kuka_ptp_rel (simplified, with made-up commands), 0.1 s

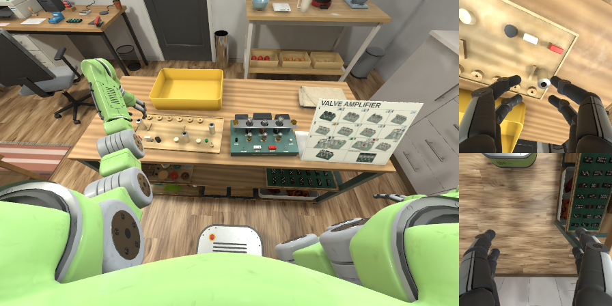R joints 71 -12 74 55 112 157 39, 217 -593 869, 0 0 -100, 100 3 0, 126, tips 18 -74 147, 18 74 147, -18 74 147, -18 -74 147. L joints 29 49 17 46 136 128 33, 641 493 914, 16 5 -99, -29 96 0, 47, tips 19 31 147, 18 -31 147, -18 -31 147, -18 31 146. Torso joints 645. Base. Camera 101 3 1476, 52 2 -86, 4 -100 0

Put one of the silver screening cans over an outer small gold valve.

L: PTP_REL {A1 0.57, A2 1.35, A3 -2.40, A4 -1.39, A5 2.23, A6 -3.72, A7 1.51}
